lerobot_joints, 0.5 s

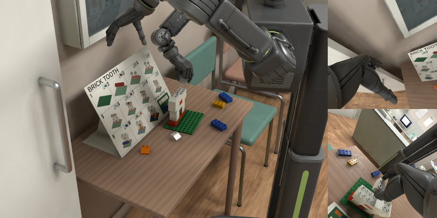R joints 88 66 -124 104 -69 78 46, 315 -327 183, -1 0 -100, -96 30 1, 17, tips 13 19 104, 13 59 105, 5 37 57, -8 35 50, -18 33 46. L joints 138 28 -116 117 90 -68 86, 472 53 518, 0 0 -100, -100 0 0, 81, tips 13 10 103, 18 -89 104, 3 -90 105, -11 -90 102, -24 -88 86. Torso joints 813. Base. Camera 258 1225 1058, 7 -83 -55, -100 -9 0
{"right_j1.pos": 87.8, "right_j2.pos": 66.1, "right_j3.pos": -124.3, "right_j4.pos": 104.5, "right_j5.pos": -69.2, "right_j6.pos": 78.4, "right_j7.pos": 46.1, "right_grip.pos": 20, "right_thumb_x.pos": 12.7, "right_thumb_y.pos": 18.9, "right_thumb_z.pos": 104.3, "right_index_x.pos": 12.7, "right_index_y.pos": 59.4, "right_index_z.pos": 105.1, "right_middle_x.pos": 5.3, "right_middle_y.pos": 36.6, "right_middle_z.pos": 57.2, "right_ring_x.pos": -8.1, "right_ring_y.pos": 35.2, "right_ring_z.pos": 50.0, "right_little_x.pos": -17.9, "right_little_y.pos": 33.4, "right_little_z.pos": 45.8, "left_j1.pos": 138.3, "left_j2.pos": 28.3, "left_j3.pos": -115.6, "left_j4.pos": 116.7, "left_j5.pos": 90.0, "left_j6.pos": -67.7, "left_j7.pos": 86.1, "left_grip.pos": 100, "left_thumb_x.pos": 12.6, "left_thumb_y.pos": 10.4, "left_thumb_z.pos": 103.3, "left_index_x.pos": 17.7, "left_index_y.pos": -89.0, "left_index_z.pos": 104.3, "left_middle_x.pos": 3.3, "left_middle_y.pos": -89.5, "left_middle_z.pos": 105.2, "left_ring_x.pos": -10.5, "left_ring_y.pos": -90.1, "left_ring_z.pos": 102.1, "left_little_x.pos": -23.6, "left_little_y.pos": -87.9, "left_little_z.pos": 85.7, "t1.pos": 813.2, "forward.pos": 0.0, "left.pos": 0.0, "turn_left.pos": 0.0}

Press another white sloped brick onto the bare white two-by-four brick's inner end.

{"right_j1.pos": 82.1, "right_j2.pos": 59.9, "right_j3.pos": -124.5, "right_j4.pos": 96.8, "right_j5.pos": -68.1, "right_j6.pos": 73.3, "right_j7.pos": 43.2, "right_grip.pos": 2, "right_thumb_x.pos": 12.8, "right_thumb_y.pos": 23.8, "right_thumb_z.pos": 103.4, "right_index_x.pos": 13.2, "right_index_y.pos": 54.8, "right_index_z.pos": 104.3, "right_middle_x.pos": 5.3, "right_middle_y.pos": 36.6, "right_middle_z.pos": 57.2, "right_ring_x.pos": -8.1, "right_ring_y.pos": 35.3, "right_ring_z.pos": 49.8, "right_little_x.pos": -17.7, "right_little_y.pos": 33.4, "right_little_z.pos": 45.7, "left_j1.pos": 138.3, "left_j2.pos": 28.3, "left_j3.pos": -115.6, "left_j4.pos": 116.8, "left_j5.pos": 90.0, "left_j6.pos": -67.7, "left_j7.pos": 86.2, "left_grip.pos": 100, "left_thumb_x.pos": 12.6, "left_thumb_y.pos": 10.4, "left_thumb_z.pos": 103.3, "left_index_x.pos": 17.7, "left_index_y.pos": -89.0, "left_index_z.pos": 104.2, "left_middle_x.pos": 3.3, "left_middle_y.pos": -89.5, "left_middle_z.pos": 105.2, "left_ring_x.pos": -10.5, "left_ring_y.pos": -90.1, "left_ring_z.pos": 102.1, "left_little_x.pos": -23.6, "left_little_y.pos": -87.9, "left_little_z.pos": 85.7, "t1.pos": 813.7, "forward.pos": 0.1, "left.pos": 0.1, "turn_left.pos": 0.0}
